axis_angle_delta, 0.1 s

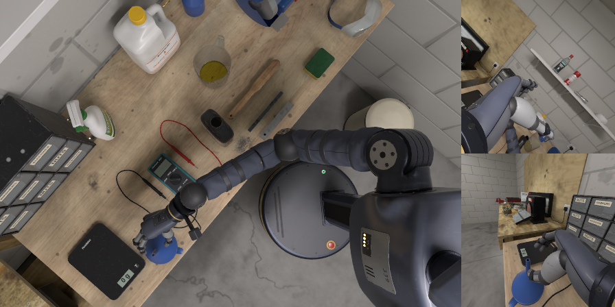R 664 -21 164, 20 64 -74, 95 7 32, 50, tips 14 14 124, 24 79 125, 7 79 125, -10 41 66, -22 39 59. L 359 52 690, 6 -99 -8, -100 -6 -7, 96, tips 15 12 123, 21 -106 124, 4 -106 125, -13 -107 122, -28 -104 102. Camera 436 -205 1198, -2 -7 -100, -100 8 1

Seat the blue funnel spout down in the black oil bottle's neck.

right position: -0.3 -0.4 -0.3; rotation: 0.83 0.24 -0.51 9.9; gripper: 5.0; thumb: 0.0 0.0 0.0; index: -0.1 0.0 0.0; middle: 0.0 0.0 0.0; ring: 0.0 0.0 0.0; little: 0.0 0.0 0.0
left position: 0.0 0.0 0.0
